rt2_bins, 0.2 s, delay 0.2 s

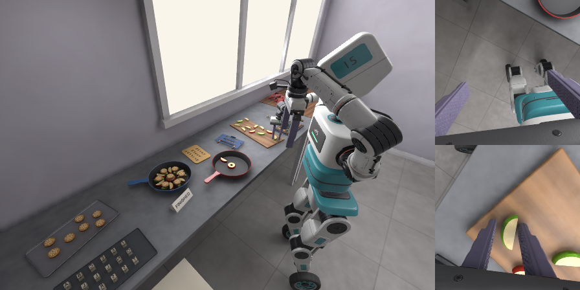R 233 -468 890, 0 0 -100, 100 -10 0, 37. L 325 164 1294, 0 0 -100, 0 -100 0, 128. Base. Camera 514 879 1718, 11 -82 -57, -99 -13 0

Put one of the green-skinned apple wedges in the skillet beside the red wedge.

0 128 128 128 128 128 128 215 128 128 128 128 128 128 0 128 128 128
